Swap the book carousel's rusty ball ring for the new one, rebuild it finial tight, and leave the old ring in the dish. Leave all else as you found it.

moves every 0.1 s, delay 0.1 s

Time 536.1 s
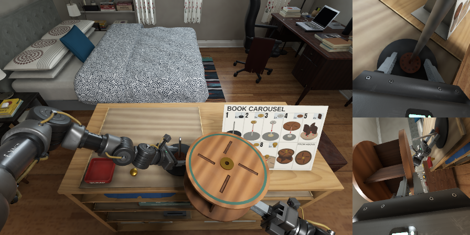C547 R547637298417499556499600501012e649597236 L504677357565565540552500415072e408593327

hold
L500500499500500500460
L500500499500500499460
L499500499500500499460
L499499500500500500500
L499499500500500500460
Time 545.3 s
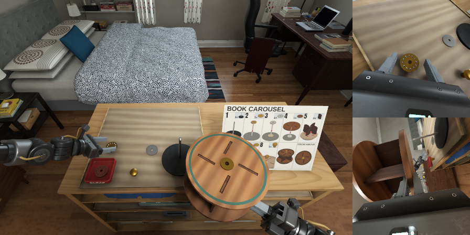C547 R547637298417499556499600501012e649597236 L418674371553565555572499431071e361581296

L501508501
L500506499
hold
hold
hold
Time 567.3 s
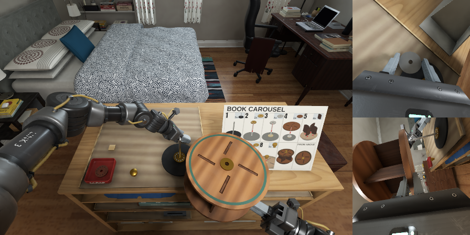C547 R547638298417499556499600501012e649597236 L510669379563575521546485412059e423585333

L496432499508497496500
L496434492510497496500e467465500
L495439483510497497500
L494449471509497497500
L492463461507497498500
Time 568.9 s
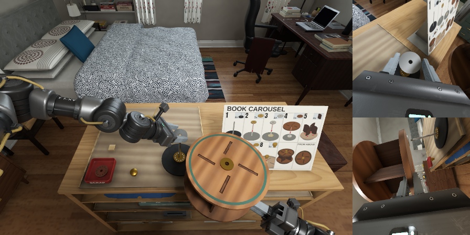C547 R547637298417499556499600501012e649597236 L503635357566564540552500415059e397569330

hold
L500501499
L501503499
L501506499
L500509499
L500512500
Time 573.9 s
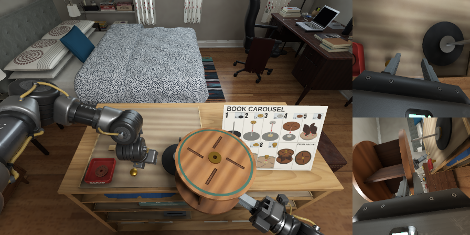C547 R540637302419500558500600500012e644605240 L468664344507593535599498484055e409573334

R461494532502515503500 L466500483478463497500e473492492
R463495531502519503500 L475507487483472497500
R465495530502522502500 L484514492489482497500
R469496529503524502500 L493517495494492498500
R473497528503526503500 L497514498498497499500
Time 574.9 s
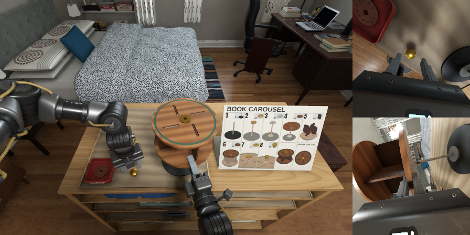C547 R509635331477500597498600500012e581647242 L452670336500600500590500544051e399572330

R486499514502513500500
R492499508503508500500
R496499503503504500500
hold
hold
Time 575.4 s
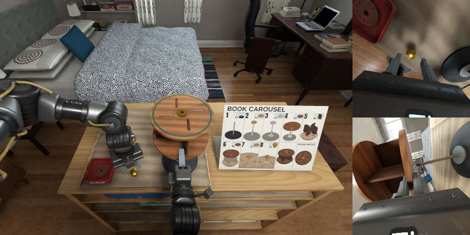C547 R503636337498500600498600500012e558648242 L452670336500600500590500544051e399572330

hold
R500498500503500499500
hold
hold
hold
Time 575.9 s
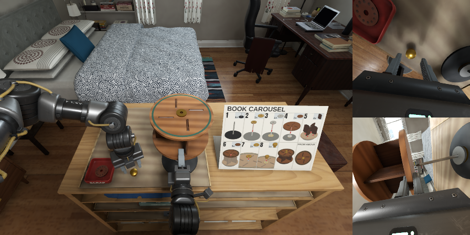C547 R503636337498500600499600500012e558648242 L452670336500600500590500544051e399572330

R500499499503500499500 L500504499
R500500499504500499500 L500509499
R500503499 L499517499
R500505499503500499500 L499522500
R500507500 L500524499
R500507500 L500521499
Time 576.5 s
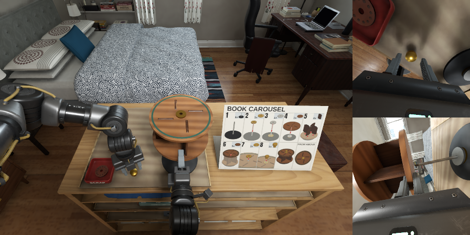C547 R502638337498499600500600501012e558648242 L452675336500600500590500544051e399576330

R501507499 L500515499
R501507499 L500509499
R501506499
R500504499
hold
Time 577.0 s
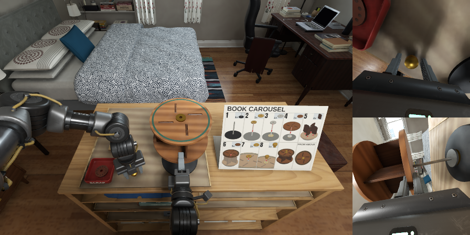C547 R503642337498499600501600501012e558648241 L452682336500600500590500544051e400581329

hold
hold
L500500500500500500460
L500500500500500500460
L500500499500500500460
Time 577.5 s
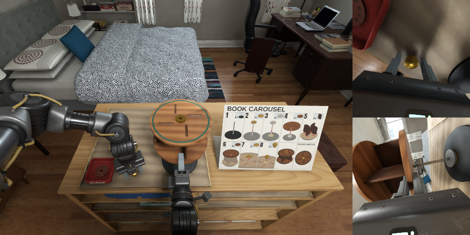C547 R503643337498499600501600501012e558648241 L452682336500600500590500544050e400581329

L500499499500500500460
L500499499500500500468
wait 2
L500495499
L500492499
hold
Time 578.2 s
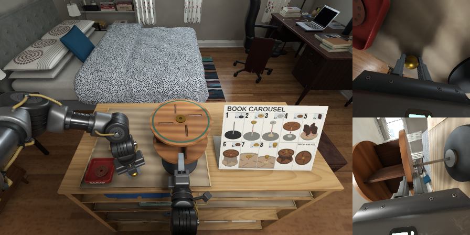C547 R503643337498499600501600501012e558648241 L452682336500600500590500544031e400581329

hold
L500498499
hold
hold
R500502499 L500492499500497500500
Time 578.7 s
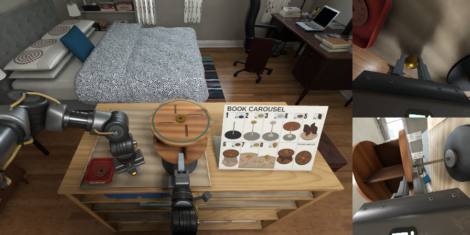C547 R503643337498499600501600501012e558648241 L452680336500600500590500544031e400580329

R500508499 L500482500500493500500
R500517499 L500467500500480500500e498479504
R500524499 L500455500500466501500
R501530499 L500448499500453501500e496462506
R501532499 L501445499500446500500e498453506
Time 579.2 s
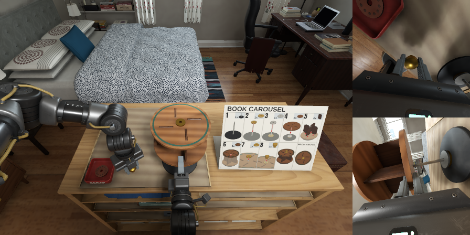C547 R502650337498499600501600501012e558649240 L452670336500600500577500564031e398573330

R501531499 L501444499499442500500e499448505
R500529499e496499499 L500444499499441500500e501444503
R500523499e495500501 L500445499499442500500e500449499
R500515500 L500448499499445500500e500448496
R500506500 L500460498499457500500e502460496
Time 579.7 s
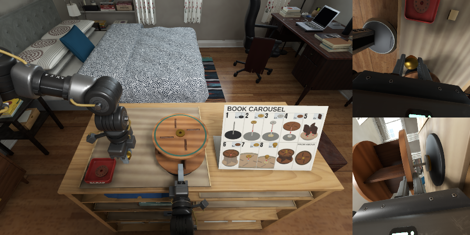C547 R503665337498499600501600501012e556648239 L452644336500600500496500600031e397550331

L500473498499471500500
L500486499500485500500
L500494500
hold
hold
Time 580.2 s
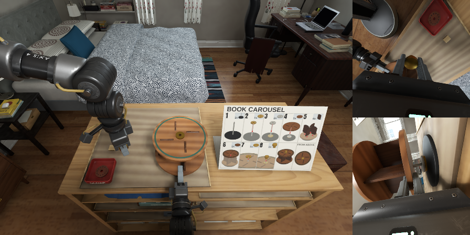C547 R502668337498499600501600501012e554648240 L452633336500600500453500589031e397539330

hold
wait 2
R501497499
hold
hold
L507499501500497500500
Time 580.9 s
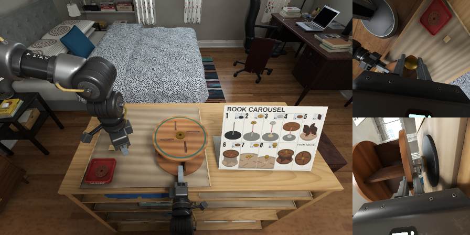C547 R503667337498499600501600501012e555648239 L452633336500600500453500588031e397539330

R500497499502500501500 L516498505500494500500
R501499499 L530497511500488500500
R501502499 L541495516500483500500
R501505499502500500500 L551495519500480500500
R501507499 L554494519500479500500e555492511
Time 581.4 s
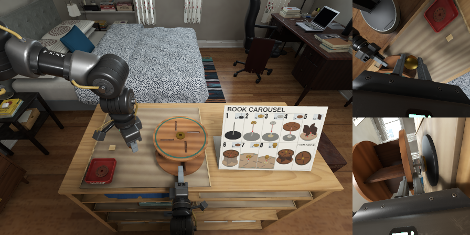C547 R503668337498500600500600500012e555648239 L462632340500600500442500581031e407539334

R501508499 L555495519500478500500e557488508
R501509499 L554494520501478500500e556491505
R500509499 L554494520501478500500e555498503
R500508499 L553495520501478500500e552503501
R500506499503501499500 L546498517501481499500e547505499
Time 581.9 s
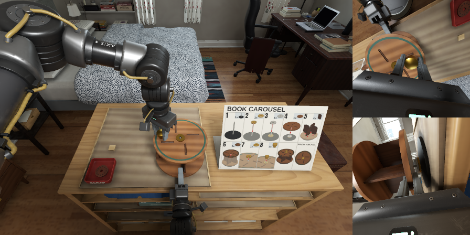C547 R503672337497500600500600500012e553648239 L484630349500600499419500559031e432536338

R500504499501500500512 L537502513501485499500
L522505508501491499500
L510505503
L502504501500499500500
hold
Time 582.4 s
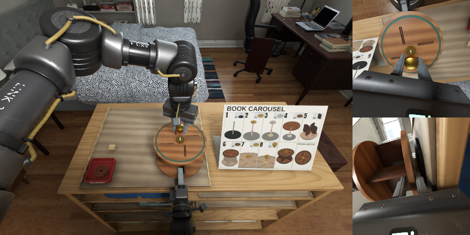C547 R502674337497500600500600500024e552648240 L502630356500600500407500536031e447539338

hold
hold
hold
hold
R500500500
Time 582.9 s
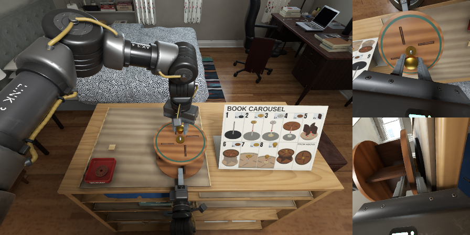C547 R503674337497499600500600501024e552648239 L502631356500600500407500536031e448539338

R499501501
hold
hold
hold
R500500496 L500503500
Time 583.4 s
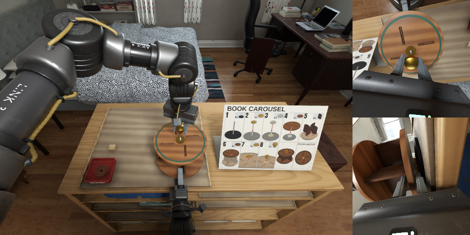C547 R502675337497499600500600501024e551648240 L502631356500600500407500536031e448539337

R500500492 L500508500
R500500485 L500514500
R501500480 L501516500
R501500473 L501515499
R501500470 L500513499
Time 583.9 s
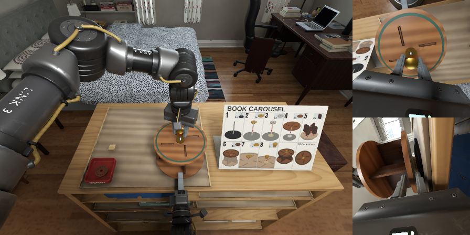C547 R503675331497500600500600500024e552648236 L502636356500600500407500536031e449542338

R500500475 L500510499
R500500482 L500509500
R499499491 L500507500
R500500496 L500506500
L500503500
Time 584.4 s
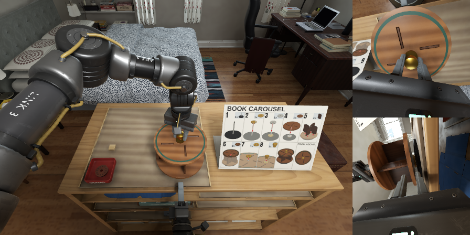C547 R503675322497499600500600501024e554649229 L502641356500600500407500536031e449546338

hold
hold
hold
R502495498500496500500 L500501499500522500500
R505489496500490500504 L500501499500545500500e505488498
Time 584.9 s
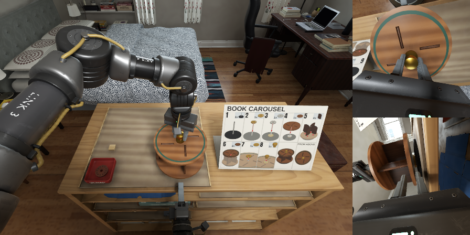C547 R503675322497499600500600501024e554649229 L502641356500600500407500537031e450547338

R511479491500480500500 L500501499500562500500
R516471487500472500523 L500501499500566500500
R520465486500467499500e610480525 L500501499500568500500e508484496
R521463487501467499518e605468532 L500501499500569500500
R518470490501473500500 L500501499500569500500e509487496
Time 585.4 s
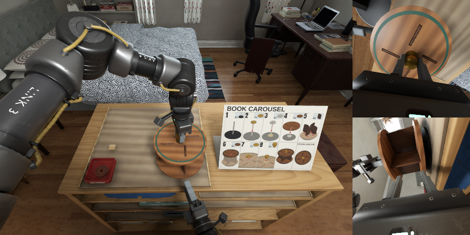C547 R508665318466500594500600500049e587647233 L502641356500600500470500596031e452541337

R513479493500481500500 L500501499500568500500e505495498
R506489496500490500500 L500501499500568500500e503499499
L500501499500568500500e502501500
L500501499500569500500e502501500
L500501499500568500500e501500500
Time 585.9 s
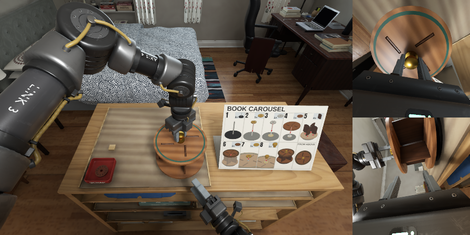C547 R514656315441500581501600501060e611636242 L502641356500600500580500560031e454537336

L500501499500569500500e500501500
L500501499500568500500e501501500
L500501499500569500500e500500500
L500501499500568500500e499502501
L500501499500568500500e498503501
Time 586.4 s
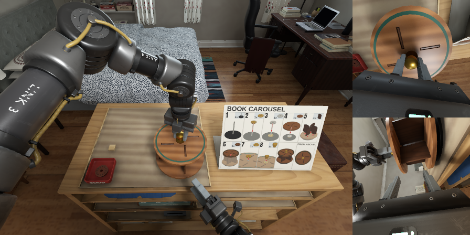C547 R514656315441500581501600501060e611636242 L502641356500600500589500454031e454537336

L500501499500568500500e500501500
L500501499500568500500e500501500
L500501499500569500500e500500500
L500501499500569500500e501499500
L500501499500568500500e500500500
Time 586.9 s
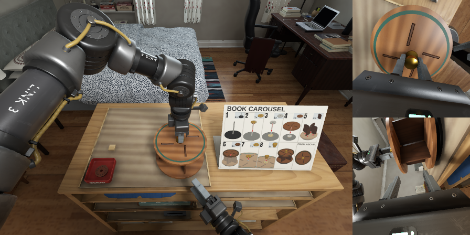C547 R514656315441500581501600501060e611636242 L502641356500600500497500400031e454537336

L500501499500566500500e498503501
L500501499500560500511
L500501499500540500500
hold
hold
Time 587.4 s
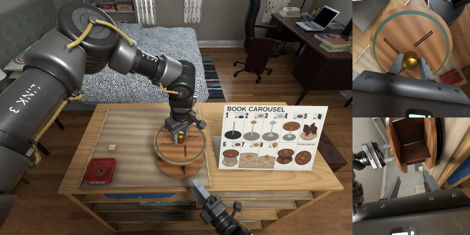C547 R514656315441500581501600501060e611636242 L502642356500600500422500437042e455536336

hold
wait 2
L500500500500478500500
L500500500500455500500
L500500500500438500500
L499500500500434500500
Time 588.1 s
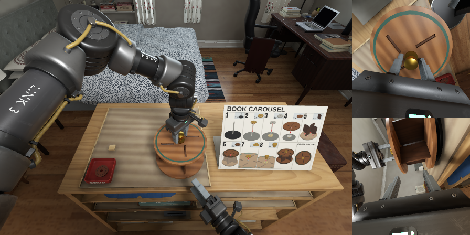C547 R514656315441500581501600501060e611636242 L502642356500600500438500421042e454538337

L499500501500433500500
L500501500500432500500
L500500500500432500500
L500500499500431500500
L500500500500432500500e497509501
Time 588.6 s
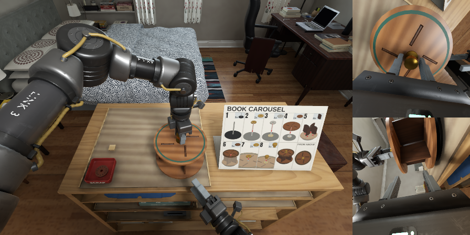C547 R514656315441500581501600501060e611636242 L502642356500600500542500409042e450547338

L500501500500433500500e500503500
L500500500500432500500e503499499
Re500499500 L500500499500432500500e502497500
L500499500500431500500e500499500
L500500500500432500500e500500500
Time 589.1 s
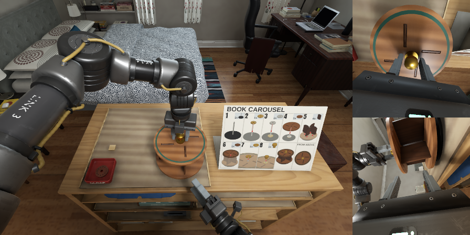C547 R514656315441500581501600501060e611636242 L502642356500600500599500486042e449549339

L500499500500432500500e500500500
L499501500500432500500e500499500
L500500500500432500500e500499500
L500499500500432500500e500501500
L500500499499432500500e500499500
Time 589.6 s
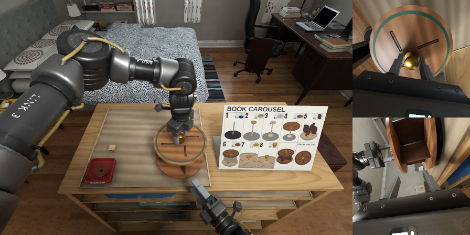C547 R514656315441500581501600501060e611636242 L502642356500600500546500589042e449548339

L500500499499433500500e500502500
L500500500500432500500e500500500
L500500500500432500500e500500500
L500500500500434500500e500500500
L500500500500441500460
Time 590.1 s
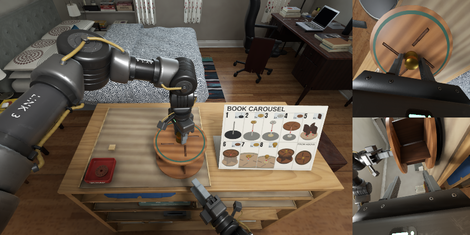C547 R514656315441500581501600501060e611636242 L502642356500600500450500587042e449548339

L500500500500460500460
L500500500500482500460
L499500500500496500460
L500500499
hold
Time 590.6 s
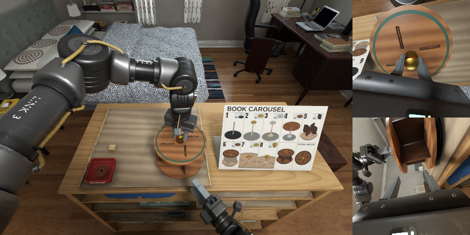C547 R514656315441500581501600501060e611636242 L502642356500600500407500536031e449551339

L500500499500504500500
L500500499500523500500
L500500499500544500500e503489499
L500500499500560500500
L500500499500565500500e508481497
L500500499500568500500
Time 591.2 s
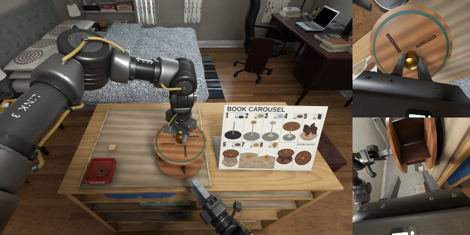C547 R514656315441500581501600501060e611636242 L502642356500600500425500566031e449548338

L500500499500568500500
L500500499500569500500
L500500499500568500500e511482495
L500500499500568500500e509486496
L500500499500568500500e506490497
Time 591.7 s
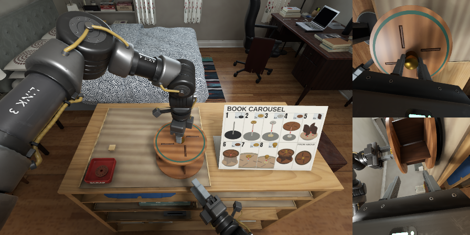C547 R514656315441500581501600501060e611636242 L502642356500600500526500597031e453539337

L500500499500568500500e500500500
L500500499500568500500e501501500
L500500499500568500500e501501500
L500500499500569500500e501500500
L500500499500569500500e498503501
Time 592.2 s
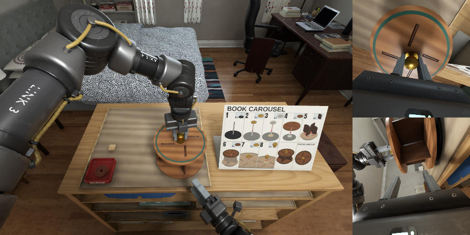C547 R514656315441500581501600501060e611636242 L502642356500600500600500508031e454537336

L500500499500569500500e500500500
L500500499500568500500e500500500
L500500499501568500500e500500500
L500500499500568500500e500500500
L500500499500568500500e499500500
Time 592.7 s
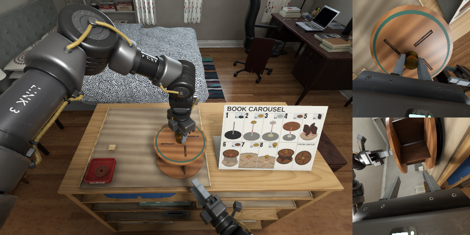C547 R514656315441500581501600501060e611636242 L502642356500600500550500414031e454537336

L500500499500568500500e500500500
L500500499500567500500e500500500
L500500499500565500500e499499500
L500500499500560500511
L500500499500540500500
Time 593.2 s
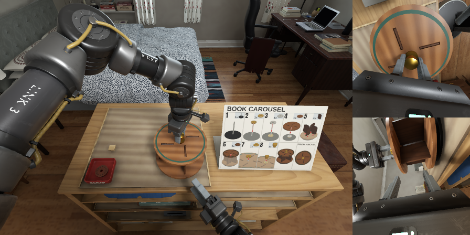C547 R514656315441500581501600501060e611636242 L502642356500600500446500416031e454537336

L500500499500518500500
L500500500
hold
hold
hold
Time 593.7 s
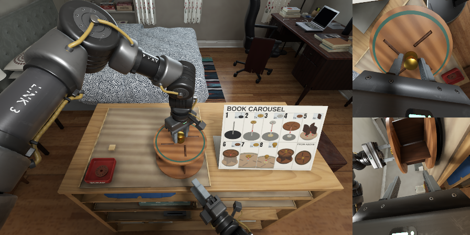C547 R514656315441500581501600501060e611636242 L502642356500600500420500440042e455536336

hold
L500500501
hold
hold
hold
L500500500500478500500
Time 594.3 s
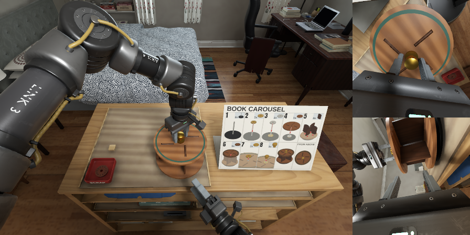C547 R514656315441500581501600501060e611636242 L502642356500600500420500440042e455536336

L500500499500455500500
L500500500500438499500
L499500500500434499500
L499500501500433500500
L500500500500433500500
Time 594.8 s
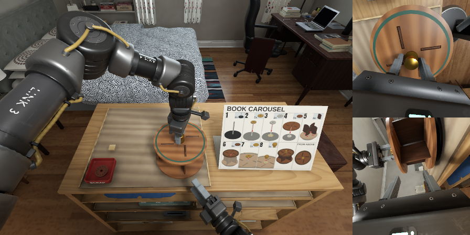C547 R514656315441500581501600501060e611636242 L502642356501600500477500403042e452541337

L501500499500432500500
L501500499500431500500
L499500500500432500500e497511501
L499500500500432500500e500503500
L499500500500432500500e502497499
